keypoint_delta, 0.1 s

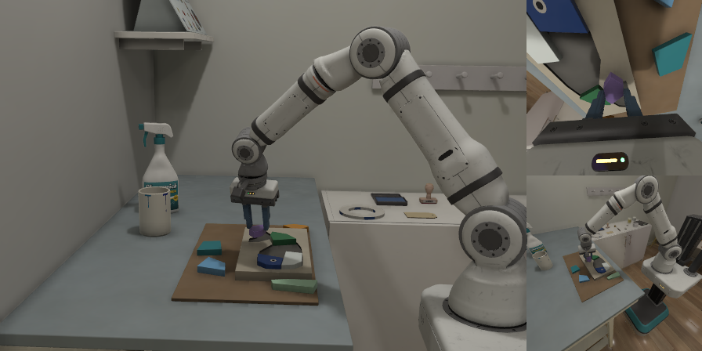R -7 423 1347, 10 95 30, -96 0 29, 34. Base. Camera 509, 0 22 98, 100 -1 0

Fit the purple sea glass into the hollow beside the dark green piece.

R491502529511500477533500502 B500500500
